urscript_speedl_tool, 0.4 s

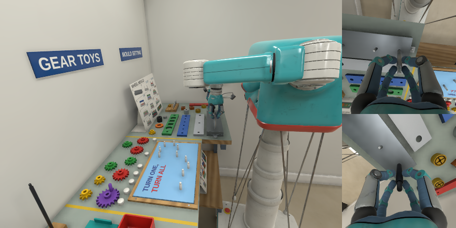R 269 373 1086, 0 100 0, 12 0 99, 22, tips 0 -19 123, 18 0 123, 0 17 123, -17 0 122. L 220 369 843, 0 100 1, 64 1 -77, 18, tips 0 17 122, 15 0 122, 0 -15 122, -17 0 123. Base. Camera 477, -3 37 93, 100 7 0

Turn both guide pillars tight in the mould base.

speedl(in_tool([0.001, -0.001, -0.001, -0.01, -0.01, -2.21]), a=5) # right
rq_move(203) # right
set_thumb([0.000, 0.000, 0.000]) # right
set_index([0.000, 0.000, 0.000]) # right
set_middle([0.000, -0.003, 0.003]) # right
set_ring([0.000, 0.000, 0.000]) # right
speedl(in_tool([-0.002, 0.001, 0.001, -0.01, 0.00, -2.18]), a=5) # left
rq_move(211) # left
set_thumb([0.000, 0.000, 0.000]) # left
set_index([0.000, 0.000, 0.000]) # left
set_middle([0.000, 0.000, 0.000]) # left
set_ring([0.000, 0.000, 0.000]) # left
set_base([0.000, 0.000, 0.000])
